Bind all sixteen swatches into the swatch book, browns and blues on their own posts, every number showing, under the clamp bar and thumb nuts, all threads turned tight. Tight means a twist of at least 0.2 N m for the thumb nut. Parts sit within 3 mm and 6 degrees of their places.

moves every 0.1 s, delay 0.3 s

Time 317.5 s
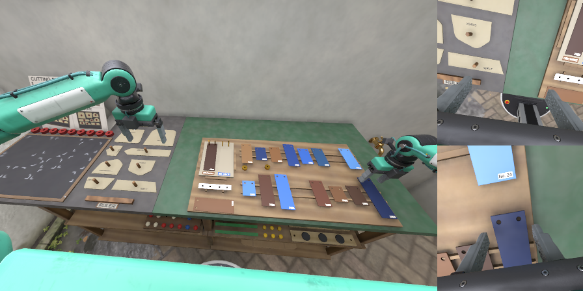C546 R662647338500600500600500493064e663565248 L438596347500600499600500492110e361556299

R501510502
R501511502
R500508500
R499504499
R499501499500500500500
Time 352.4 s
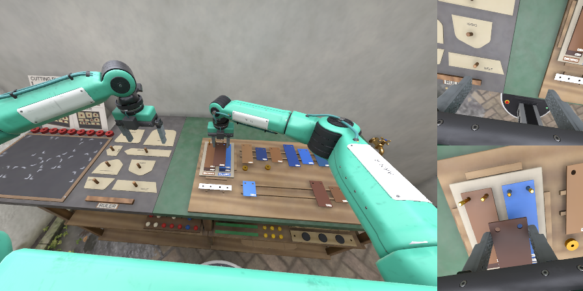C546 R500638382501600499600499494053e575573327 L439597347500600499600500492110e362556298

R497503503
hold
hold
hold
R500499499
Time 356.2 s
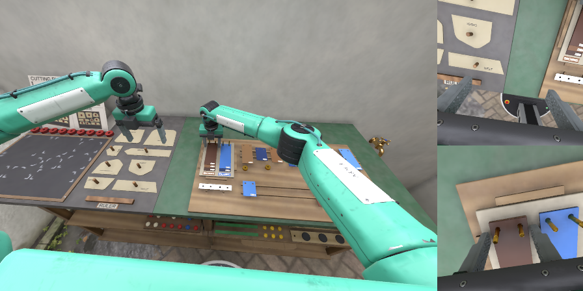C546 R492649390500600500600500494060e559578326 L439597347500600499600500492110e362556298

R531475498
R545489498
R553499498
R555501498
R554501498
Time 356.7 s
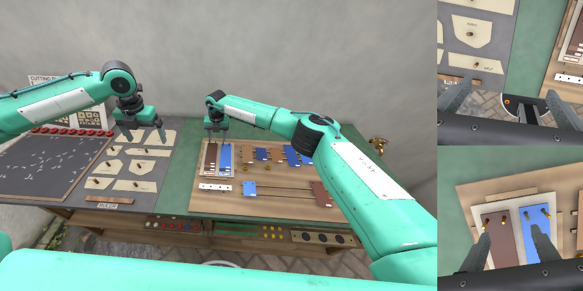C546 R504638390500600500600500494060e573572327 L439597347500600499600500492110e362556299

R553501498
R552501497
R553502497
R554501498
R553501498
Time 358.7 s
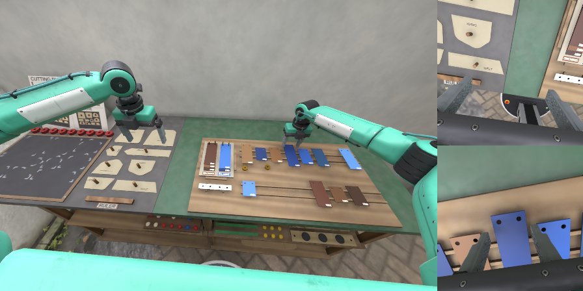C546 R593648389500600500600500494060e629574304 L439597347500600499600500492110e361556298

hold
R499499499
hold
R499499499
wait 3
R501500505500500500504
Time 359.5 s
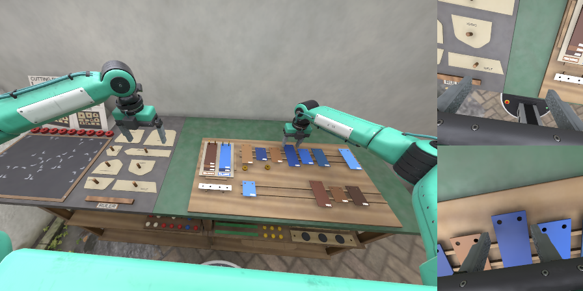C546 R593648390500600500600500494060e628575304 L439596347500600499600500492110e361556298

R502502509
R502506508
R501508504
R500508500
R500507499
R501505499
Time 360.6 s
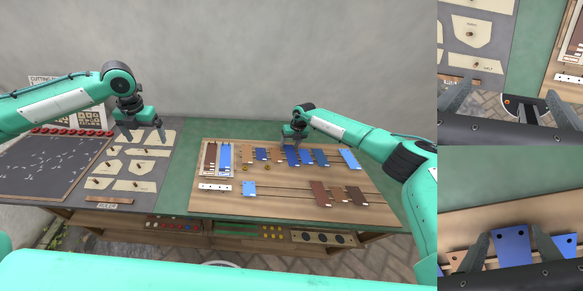C546 R594653393500600500600500494064e625577306 L439596347500600499600500492110e361556298

hold
R500498499
R500493499
R499487498
R494477498
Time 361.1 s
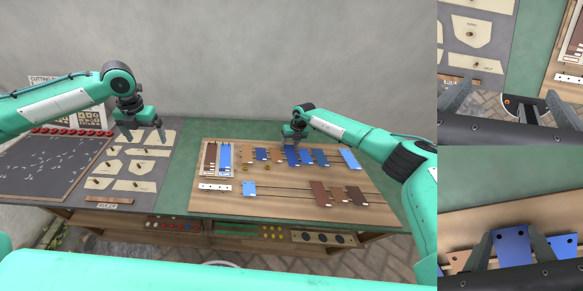C546 R594653393500600500600500494053e624577306 L439596347500600499600500492110e361556298

R485471498
R469476498
R454485497
R446492496
R446495497
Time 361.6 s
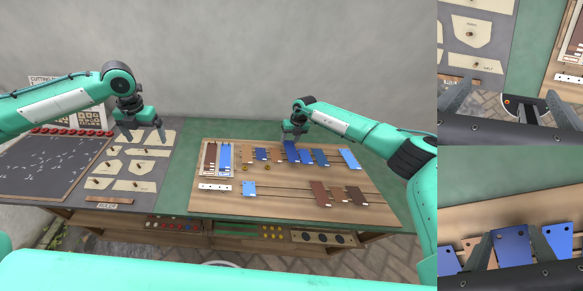C546 R587642393500600500600500493053e624573307 L438596347500600500600500492110e361556299

R446496497e473498517
R445496496501500501500
R445496496
R446497496
R445497496
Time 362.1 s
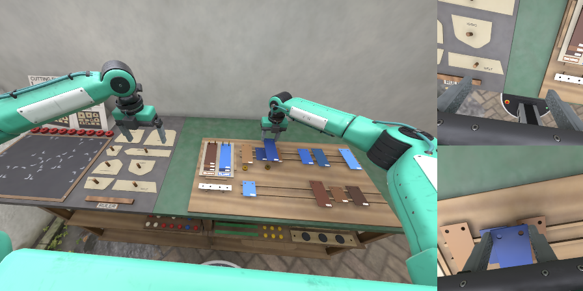C546 R558639391500600500600500494053e613571315 L439596347500600499600500492110e361556298

R446497497
R446497496
R447497496
R454498496
R461500497
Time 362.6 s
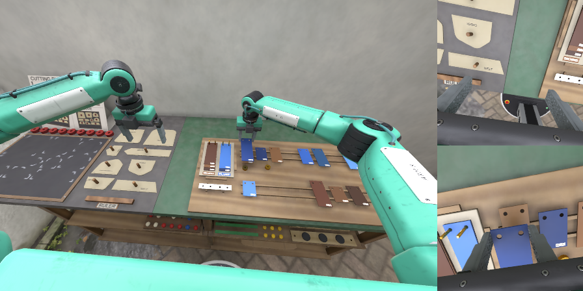C546 R529638389500600500600500494053e595572323 L439596347500600499600500492110e361556298

R475503498
R486504498
R495503498
hold
hold
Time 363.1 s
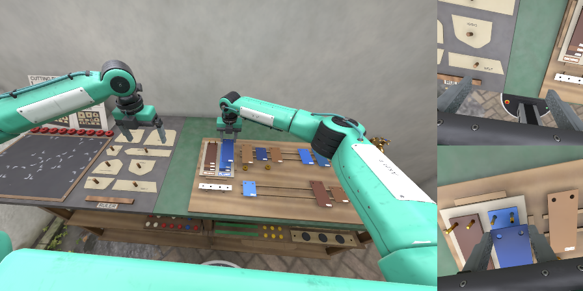C546 R512639388500600500600500494053e582573326 L439596347500600499600500492110e362556298

hold
hold
hold
R502498499
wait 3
R500499500
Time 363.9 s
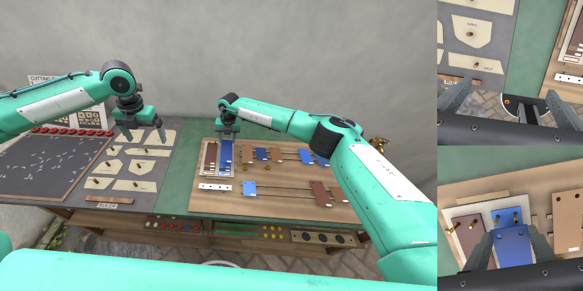C546 R512639388500600500600500494053e581573326 L439596347500600499600500492110e362556298

R500499502500501500500
R500499504
R500500505500501500500
R499500504
R499500504
R500501503
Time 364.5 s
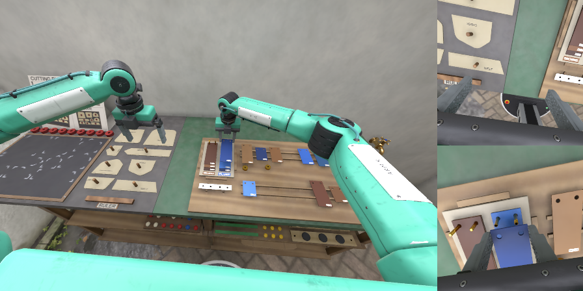C546 R511639390500600500600500493053e579573326 L439596347500600499600500492110e362556298

R500502502
R500503500
R501504499
R501504498
R501504499
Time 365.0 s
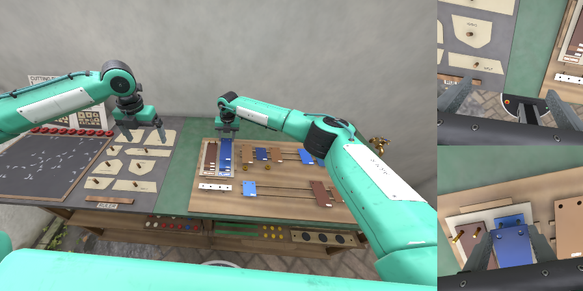C546 R511641392500600500600500492053e577574326 L439596347500600499600500492110e362556298

R501505499
R501505499
R501505498
R501505498
R501505499
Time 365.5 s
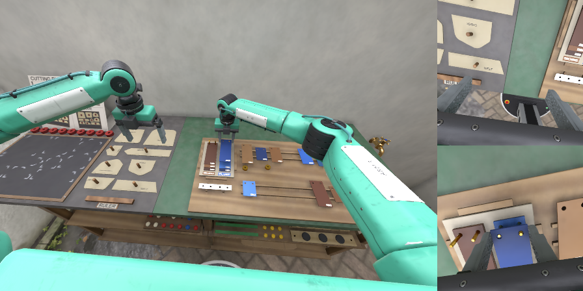C546 R511644392500600500600500492053e577576326 L439596347500600499600500492110e362556298

R501505499
R500505499
R501505499
R501504499
R501504499
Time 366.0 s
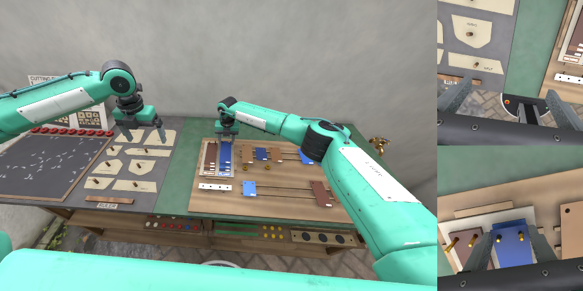C546 R511647392500600500600500492053e576577326 L439596347500600499600500492110e362556298

R501503499
R501502498500500500510
R501500498500500500506
hold
hold
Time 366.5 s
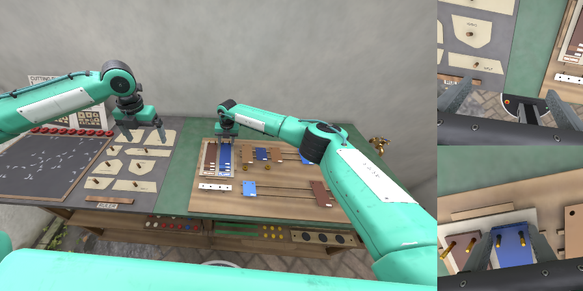C546 R511649392500600500600500492055e575578326 L439596347500600499600500492110e362556298

hold
R501499499
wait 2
R501491499
R502482499
R506472499
R513468498500500500505
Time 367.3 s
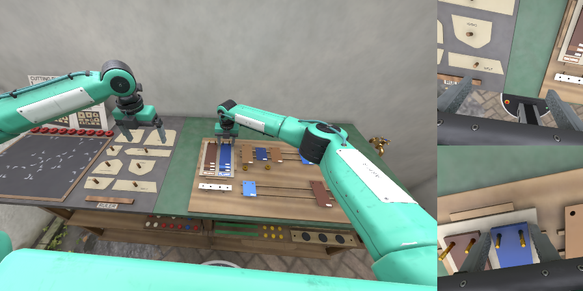C546 R511649392500600500600500492059e576578326 L439596347500600499600500492110e362556298

R526476497
R538489497
R544500497
R544504497
R537513497500499500500
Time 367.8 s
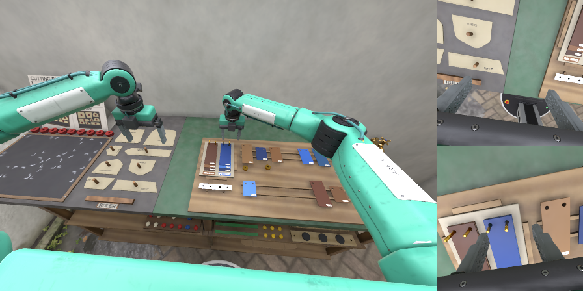C546 R521637392500600500600500492064e587572325 L439596347500600499600500492110e362556298

R530520497
R518521497
R508515499
R502509499
hold
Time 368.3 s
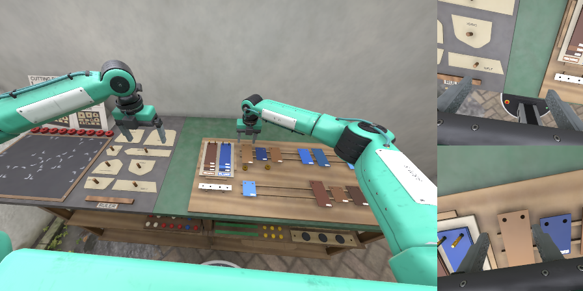C546 R537645391500600500600500493064e599575321 L439596347500600499600500492110e361556298

hold
hold
R501504498
R501509498
R501511498
R501508499
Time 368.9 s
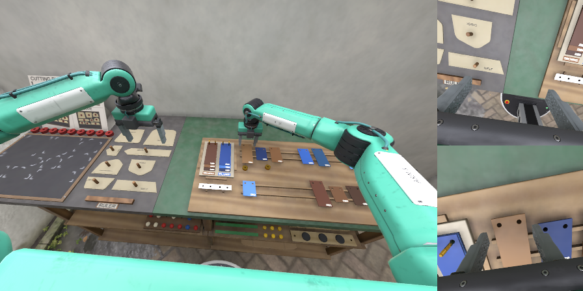C546 R538648391500600500600500493064e599577321 L439596347500600499600500492110e361556298

R501505498
R500502498
hold
R500500499500499500478
R501499499
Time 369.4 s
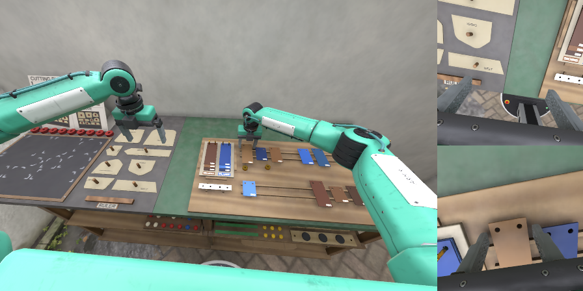C546 R538652391500600500600500493064e598579320 L439596347500600499600500492110e361556298

R501499499
hold
R501498499
R501494499
R500487499
R499475499
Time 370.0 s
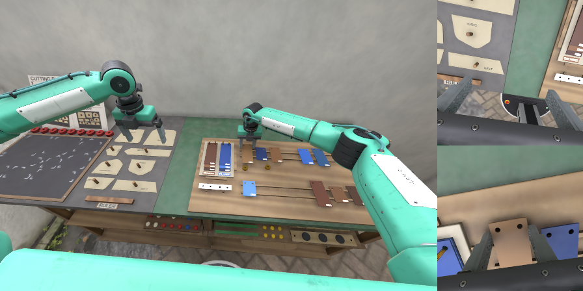C546 R538652391500600500600500494053e598579320 L439596347500600499600500492110e361556298

R494467498
R479468497
R461477496
R449487496
R446495495
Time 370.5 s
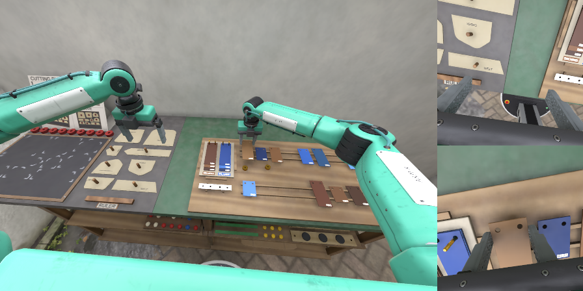C546 R536642391500600500600500494053e597573322 L439596347500600499600500492110e361556298

R446499494
R448499494
R452500495
R460502496
R474504497
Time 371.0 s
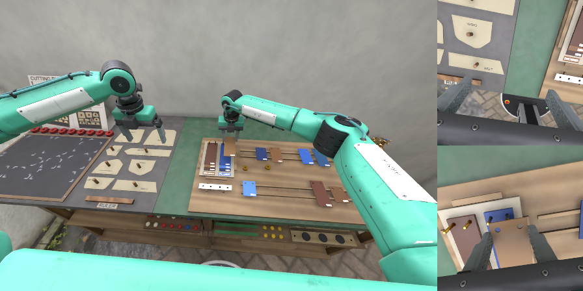C546 R509637388501600500600499494053e577572326 L439596347500600499600500492110e362556298

R486505497
R495503498
hold
hold
hold
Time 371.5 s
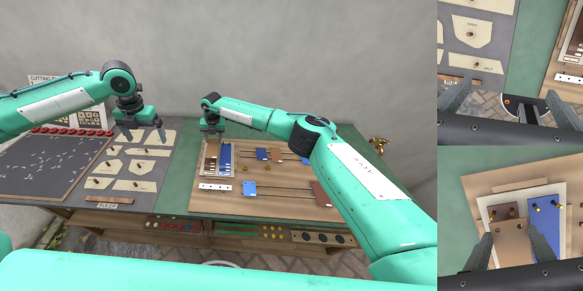C546 R494639387500600500600500494053e565574327 L439596347500600499600500492110e362556298

R501499500
R501499502
R500499504
R499499504
R499500504
R500500504
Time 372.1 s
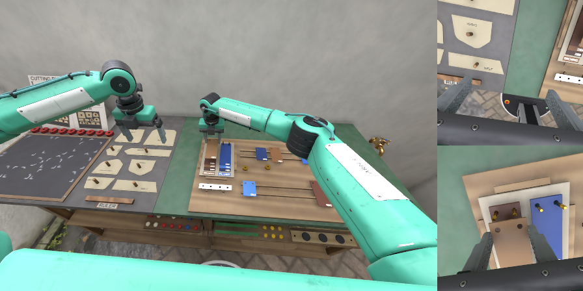C546 R493639388500600500600500494053e564574327 L439596347500600499600500492110e362556298

R500501503
R500501501
R500503500
R501504499
R501505499
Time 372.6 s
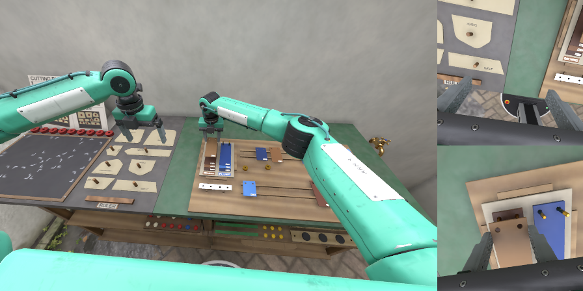C546 R493640390500600500600500494053e561574327 L439596347500600499600500492110e362556298

R501505499
R501505499
R501505498
R501504498
R501504498
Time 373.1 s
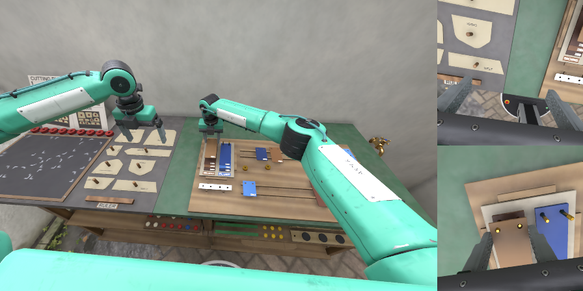C546 R492643391500600500600500494053e560575326 L439596347500600499600500492110e362556298

R501505499
R501505499
R501505499
R501504499
R501504498
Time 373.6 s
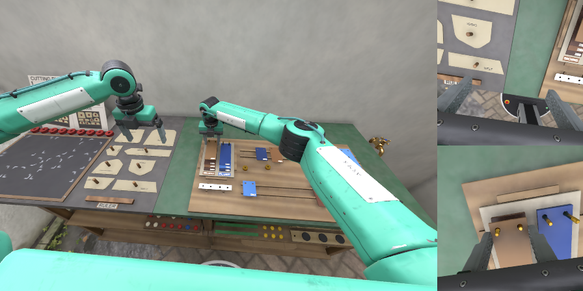C546 R492646391500600500600500494053e559577326 L439596347500600499600500492110e362556298

R501503498
R501502499500501500510
R501500499500501500507
hold
hold
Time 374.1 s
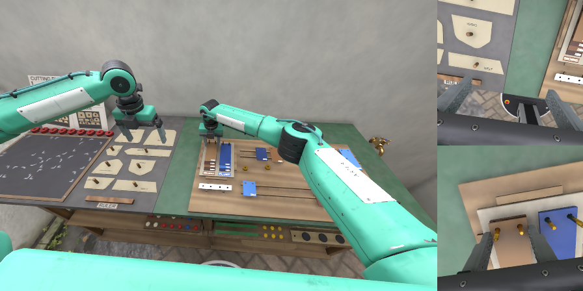C546 R493649391500600500600500494053e559578326 L439596347500600499600500492110e362556298

hold
hold
R501491499
R502483499
R508473498
R518469498
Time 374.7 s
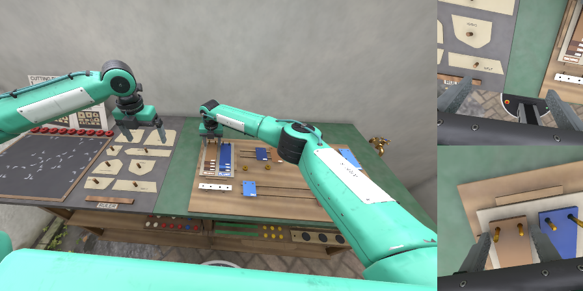C546 R492648391501600500600499493060e559578326 L439596347500600499600500492110e362556298

R534477497
R548490497
R555499496
R555500496
R554500496
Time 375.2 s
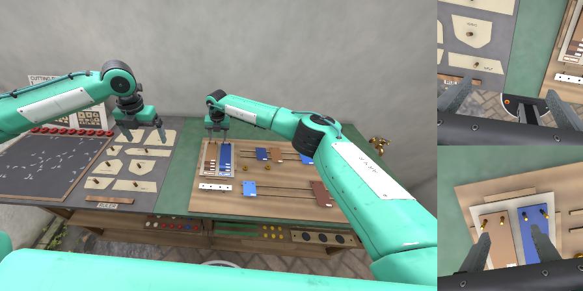C546 R505637390501600500600499493060e574572327 L439596347500600499600500492110e362556299

R554500496
R554501496
R555501496
R555501496
R556500496500500500504
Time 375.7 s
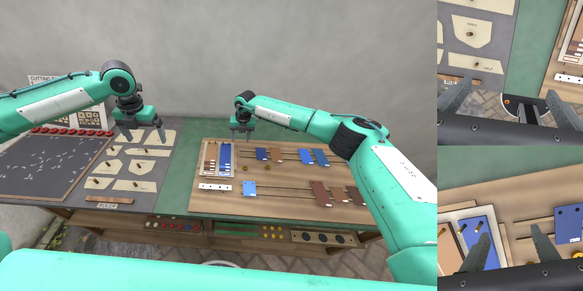C546 R533638389500600500600500493060e598572322 L439596347500600499600500492110e362556298

R554500496
R554500496
R554501497
R555501497
R554500496
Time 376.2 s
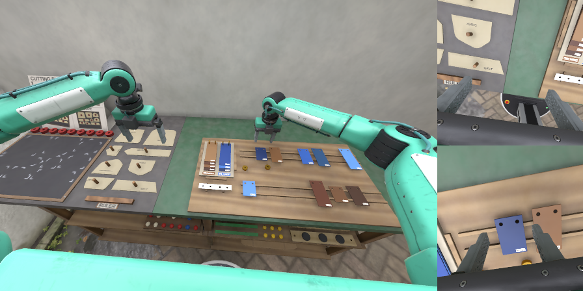C546 R562639388500600500600500493064e617572313 L439596347500600499600500492110e361556298

R555500496
R554500496
R554500497
R554500497
R554500496e513496489
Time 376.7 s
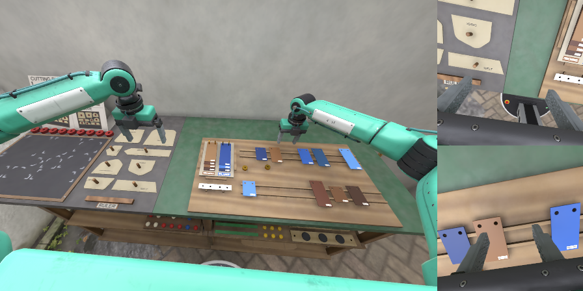C546 R590639387500600500600500493064e631571302 L439596347500600499600500492110e361556298

R554500495
R555500496500500500500
R553501496
R553500497
R553500497
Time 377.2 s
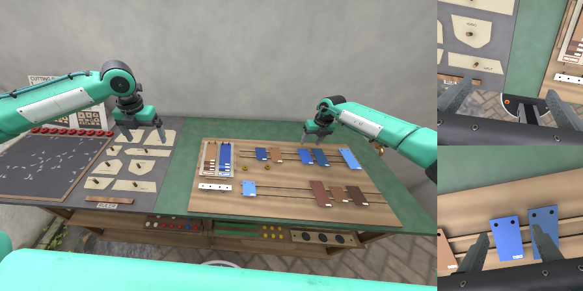C546 R619640386500600500600500493064e639570295 L438596347500600499600500492110e361556298

R554500496
R554501496
R553503496500500500500
R545507496
R538511497
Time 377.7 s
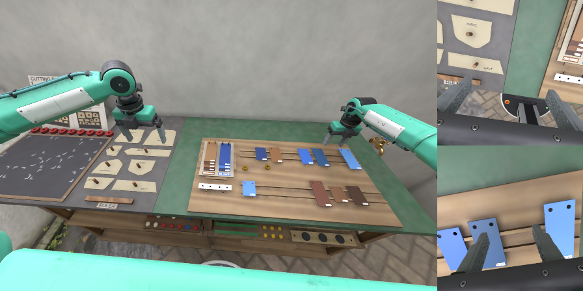C546 R648641385500600500600500493064e641570292 L438596347500600500600500492110e361556299

R524513498
R511512498
R503507498
hold
hold
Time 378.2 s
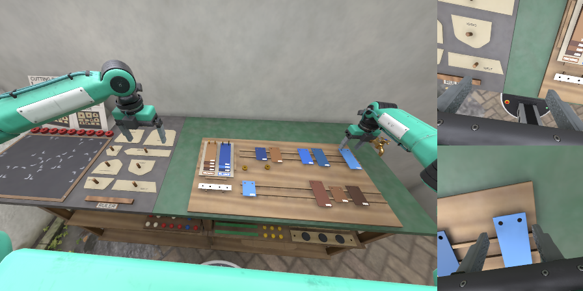C546 R665647384499600500600501493064e637574296 L438596347500600499600500492110e361556298

hold
hold
hold
R497498499
hold
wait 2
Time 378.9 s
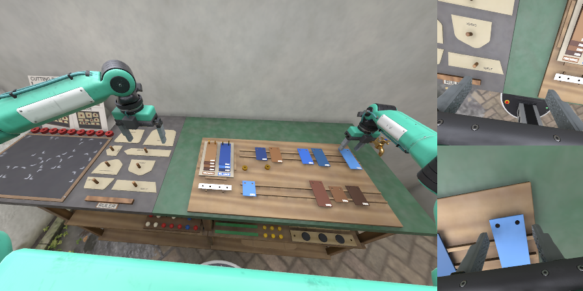C546 R665647384500600500600500493064e637574296 L438596347500600499600500492110e361556298

R498504498
R498510497
R498511497
R499508498
R499504498
R499502498
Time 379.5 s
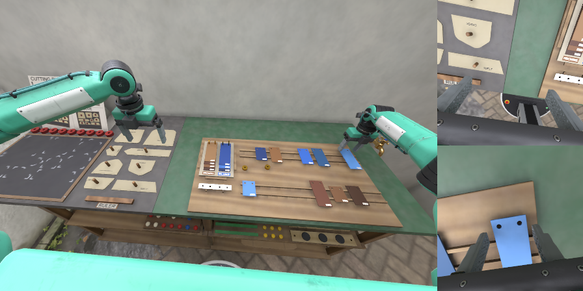C546 R664650384500600500600500493064e637575296 L438596347500600499600500492110e361556299

hold
hold
R500498499500500500478
hold
hold
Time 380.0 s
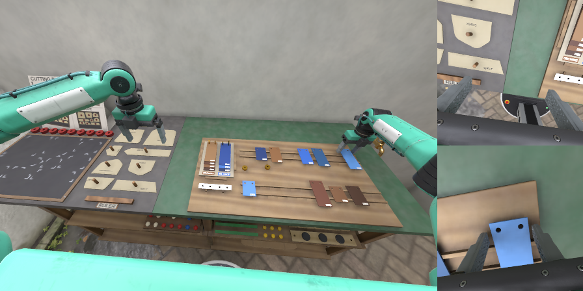C546 R664653383500600500600500493064e636576296 L438596347500600499600500492110e361556298

hold
R499498498
R499493498
R498487498
R493477499
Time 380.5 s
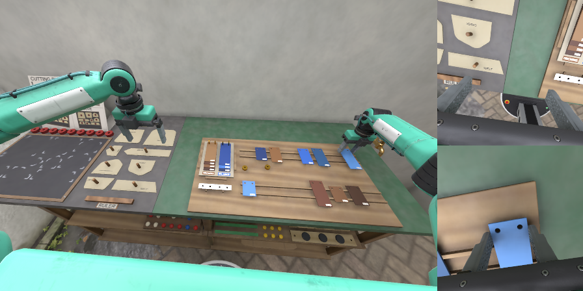C546 R664652383500600500600500493053e636576296 L438596347500600499600500492110e361556298

R484471499
R468475499
R453485500
R445492501
R444496501
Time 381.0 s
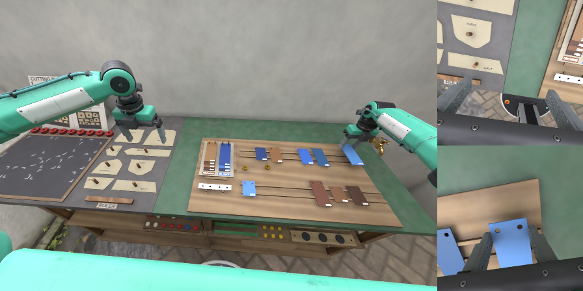C546 R657642383500600500600500493053e641571292 L438596347500600499600500492110e361556299

R444498500
R445498500e493499509
R443497500e491497511
R443497501
R444497501
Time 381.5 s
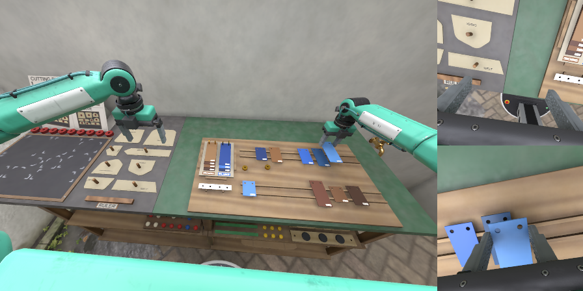C546 R629640384500600500600500493053e641570292 L438596347500600499600500492110e361556299

R445498501
R445498501
R445497500
R445497500
R445497500
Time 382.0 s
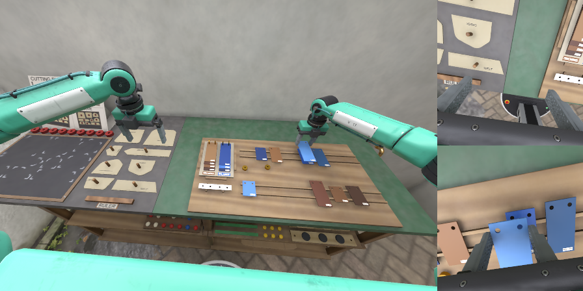C546 R599640385500600500600500493053e635570299 L438596347500600499600500492110e361556298

R445498500
R445498501
R445498501
R445497501
R445497500e466499521
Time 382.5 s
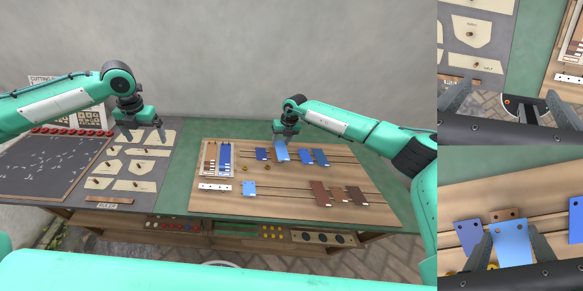C546 R570639385500600499600500493053e623572308 L439596347500600499600500492110e361556298

R445497500501500500500
R445498500
R446498500
R446498500
R447498500
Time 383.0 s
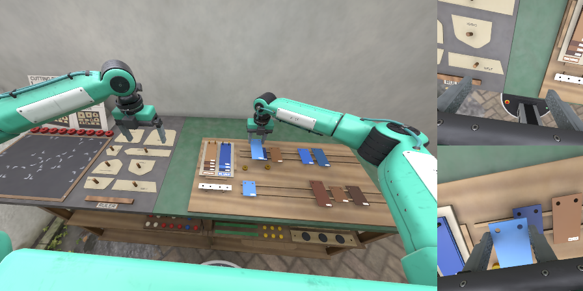C546 R541638385500600500600500493053e606571318 L439596347500600499600500492110e361556298

R452499500
R461501500
R474503499
R486505499
hold
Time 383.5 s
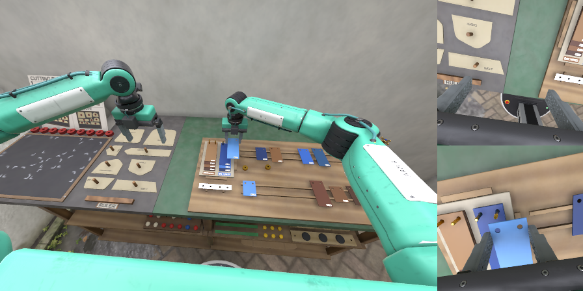C546 R515638386500600500600500493053e586572325 L439596347500600499600500492110e362556298

hold
R501499499
hold
hold
hold
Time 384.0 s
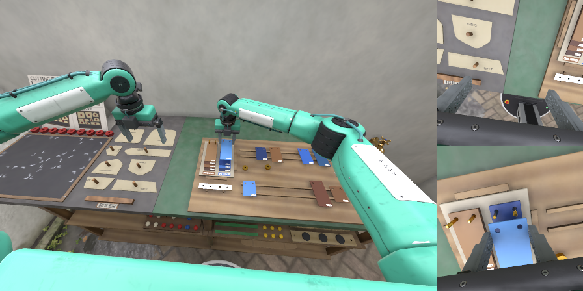C546 R511639386500600500600500493053e583573326 L439596347500600499600500492110e362555298

R502499498
R503499498
hold
hold
hold
R500499500
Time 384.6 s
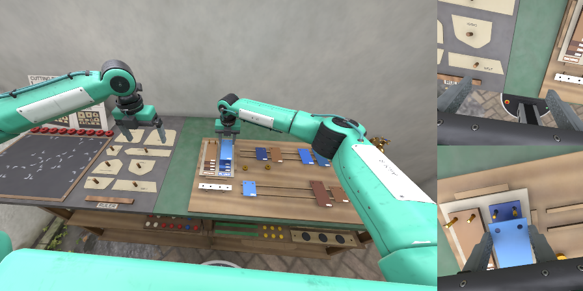C546 R511639386500600500600500493053e583573325 L439596347500600499600500492110e362556298

R500499502
R500499504
R499499505
R499500505
R500501504
R500501503
